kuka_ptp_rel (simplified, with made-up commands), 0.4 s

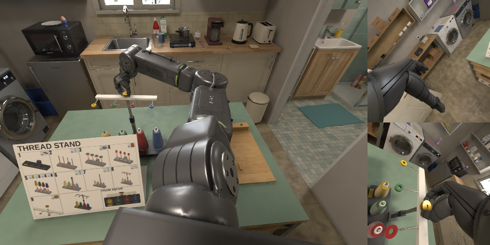R joints -30 80 39 79 71 -60 5, 427 -674 313, -4 -8 -100, 92 -39 0, 20, tips 12 22 104, 20 54 105, 6 55 105, -8 34 49, -18 34 44. L joints -19 138 54 114 109 -71 60, 447 157 581, 0 0 -100, -100 0 0, 81, tips 13 10 103, 18 -89 104, 3 -90 105, -11 -90 102, -24 -88 86. Torso joints 928. Base. Head -80 42. Camera 67 -84 725, 13 -73 -67, -98 -17 0

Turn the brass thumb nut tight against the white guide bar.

R: PTP_REL {A1 1.15, A2 4.37, A3 -6.72, A4 3.67, A5 -12.75, A6 -9.67, A7 48.70}
R: GRIP(4.9)
R: SET_thumb({thumb_x 1.0, thumb_y 4.0, thumb_z -1.8})
R: SET_index({index_x -0.1, index_y -0.9, index_z -0.3})
R: SET_middle({middle_x -0.8, middle_y -2.0, middle_z -0.9})
R: SET_ring({ring_x -1.1, ring_y 0.9, ring_z -0.9})
L: PTP_REL {A1 -0.05, A2 0.03, A3 0.00, A4 -0.04, A5 -0.01, A6 0.02, A7 -0.01}
